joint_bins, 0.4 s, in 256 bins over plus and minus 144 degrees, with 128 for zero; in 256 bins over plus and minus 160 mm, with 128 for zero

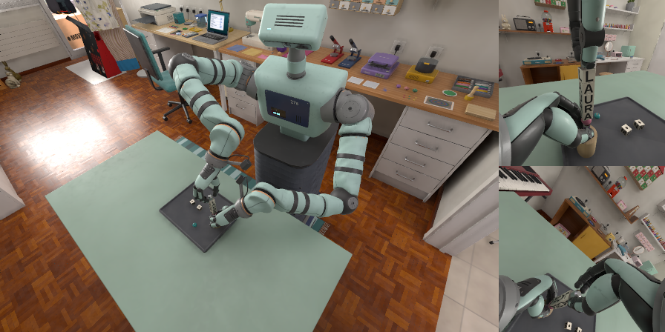R joints 126 35 -101 90 106 -89 126, 581 -8 179, -1 -1 -100, 96 -29 -1, 17, tips 13 24 105, 17 53 105, 3 54 106. L joints 52 27 -31 98 63 -68 79, 581 -12 65, -7 -71 -70, -100 9 0, 6, tips 13 -29 104, 18 -47 105, 4 -47 105. Torso joints 177. Base. Camera 819 331 718, -55 -42 -73, -57 82 -5

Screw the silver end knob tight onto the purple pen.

115 138 142 131 123 149 72 73 128 129 128 128 129 128 128 128 128 128 128 128 128 128 128 128 0 128 128 128 128 128 128 128 128 128 128 128 128 128
